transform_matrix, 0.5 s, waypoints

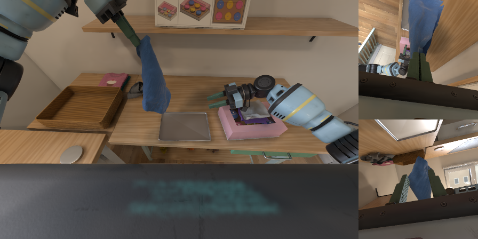R 490 -144 190, 1 91 -41, -100 1 -1, 40. L 511 134 430, 0 -48 -88, 100 5 -2, 2. Base. Head 0 52. Camera 91 0 572, 62 0 -79, 0 -100 0
right matrix: 0.000 -1.000 0.015 0.490 -0.409 0.014 0.913 -0.144 -0.913 -0.006 -0.408 0.190; gripper: 0.040
left matrix: -0.051 0.999 0.003 0.511 0.877 0.046 -0.479 0.134 -0.478 -0.022 -0.878 0.430; gripper: 0.002
base: 0.000 0.000 0.000
head: 0.000 0.908

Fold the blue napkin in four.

right matrix: 0.002 -1.000 0.016 0.489 -0.335 0.014 0.942 -0.150 -0.942 -0.007 -0.335 0.190
left matrix: -0.008 1.000 -0.009 0.504 0.856 0.002 -0.518 0.116 -0.518 -0.012 -0.855 0.440; gripper: 0.000
base: 0.000 -0.001 0.000
head: -0.001 0.908
